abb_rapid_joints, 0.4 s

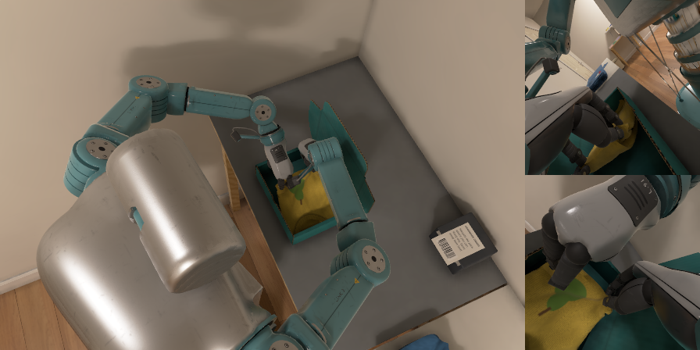R joints 67 1 -79 65 52 -59 -7, 519 70 83, 10 -23 -97, 38 91 -18, 0, tips 17 45 123, 22 57 125, 5 51 124. L joints 58 38 -74 86 109 -59 -81, 421 90 83, 0 -21 -98, 31 93 -20, 0, tips 14 -33 124, 22 -48 125, 3 -47 125. Torso joints 345. Base. Camera 15 -260 1254, 30 32 -90, 73 -69 0
T_ROB_R: MoveAbsJ [66.5,1.0,-78.5,65.1,52.2,-59.4,-7.3], vmax, fine, tool0;
T_ROB_R: g_MoveTo 0.0;
T_ROB_R: Set_thumb [17.0,44.7,123.3];
T_ROB_R: Set_index [22.2,57.5,124.6];
T_ROB_R: Set_middle [4.7,51.3,124.4];
T_ROB_L: MoveAbsJ [58.2,37.8,-74.2,86.1,109.1,-59.3,-80.6], vmax, fine, tool0;
T_ROB_L: g_MoveTo 0.0;
T_ROB_L: Set_thumb [14.0,-32.7,124.2];
T_ROB_L: Set_index [21.8,-47.7,124.8];
T_ROB_L: Set_middle [3.0,-47.0,125.2];
Set_torso [345.2];
Set_base [0.0,0.0,0.0];

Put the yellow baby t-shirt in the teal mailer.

T_ROB_R: MoveAbsJ [66.1,-1.9,-78.2,59.4,52.8,-56.6,-9.8], vmax, fine, tool0;
T_ROB_R: Set_thumb [18.8,71.2,109.0];
T_ROB_R: Set_index [20.1,40.2,117.1];
T_ROB_R: Set_middle [4.9,43.0,120.2];
T_ROB_L: MoveAbsJ [56.9,37.5,-72.6,81.4,111.7,-61.4,-85.9], vmax, fine, tool0;
T_ROB_L: Set_thumb [18.5,-64.4,110.3];
T_ROB_L: Set_index [18.5,-28.3,114.5];
T_ROB_L: Set_middle [4.8,-37.1,119.3];
Set_base [0.1,0.0,0.0];
